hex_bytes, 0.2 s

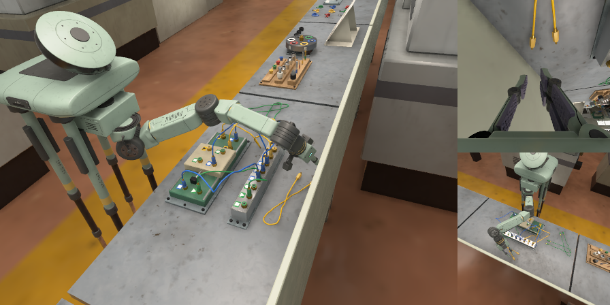R 233 753 853, 47 78 41, -63 -3 78, 24. Base. Camera 893, -6 63 77, 100 9 0

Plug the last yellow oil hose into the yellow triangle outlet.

8B878B92770C72E972CCF800800800
